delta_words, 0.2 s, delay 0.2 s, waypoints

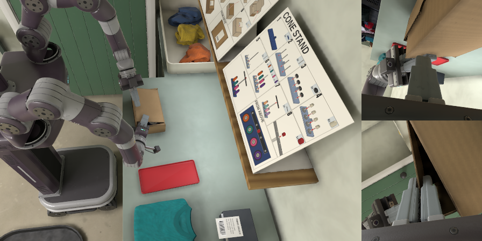R -89 984 650, 13 18 97, -30 94 -14, 7. L -125 938 699, 30 71 -64, 89 4 45, 0. Base. Camera 1075, 6 83 55, 100 -7 0

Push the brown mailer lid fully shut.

R down 1 tipaway 0 close 7 L right 5 down 1 away 4 tipnear 1 tipleft 2 open 1 B500500500
